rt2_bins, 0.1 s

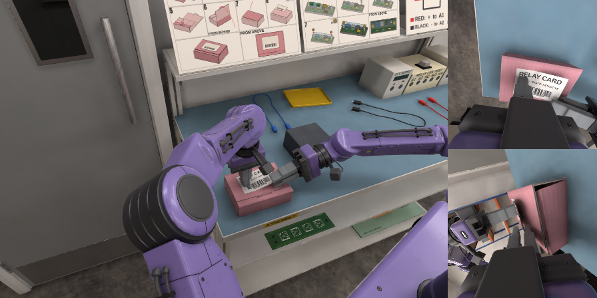R 434 -139 71, 30 88 -36, -20 -31 -93, 12. L 488 -72 63, -2 -5 -100, -29 -96 5, 0. Base. Camera 126 273 646, 59 -44 -68, -60 -80 0

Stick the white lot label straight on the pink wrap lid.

0 124 117 134 128 128 128 222 128 128 128 128 128 128 253 128 128 128
